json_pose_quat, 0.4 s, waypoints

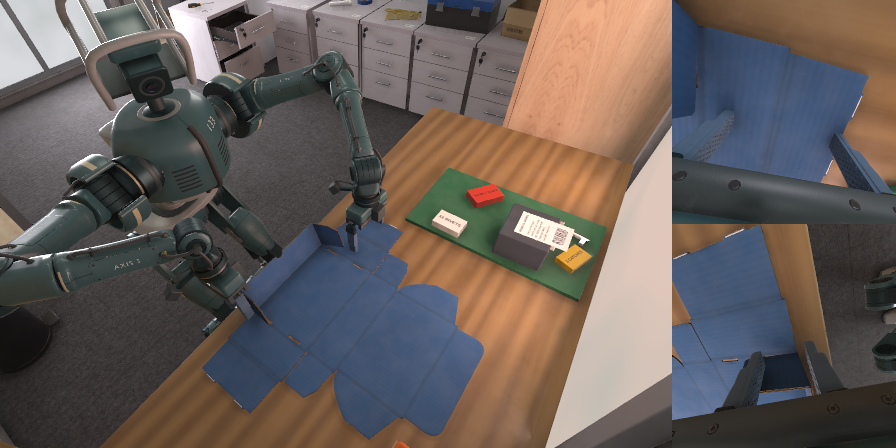R 412 -236 880, 23 0 -97, -97 12 -23, 47. L 533 117 835, 2 0 -100, 12 99 0, 110. Base. Camera 840 -462 1587, -39 55 -74, 85 52 -6
{"right": {"position": [0.412, -0.236, 0.880], "rotation": [0.086, -0.657, 0.745, -0.077], "gripper": 0.047}, "left": {"position": [0.533, 0.117, 0.835], "rotation": [0.008, 0.060, 0.998, -0.001], "gripper": 0.110}, "base": [0.000, 0.000, 0.000]}

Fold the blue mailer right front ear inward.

{"right": {"position": [0.426, -0.265, 0.879], "rotation": [0.044, -0.540, 0.840, -0.026], "gripper": 0.067}, "left": {"position": [0.532, 0.117, 0.832], "rotation": [0.005, 0.066, 0.998, -0.005]}}
